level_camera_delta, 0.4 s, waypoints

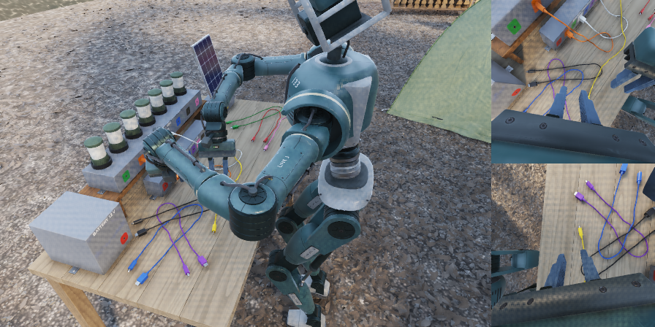R -113 647 777, 0 93 -38, -100 1 1, 29. L -232 589 714, -6 89 46, 99 1 12, 25. Base. Camera 813, -3 61 79, 100 5 0

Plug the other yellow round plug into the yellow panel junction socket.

R500500500 L500500501 B502544499
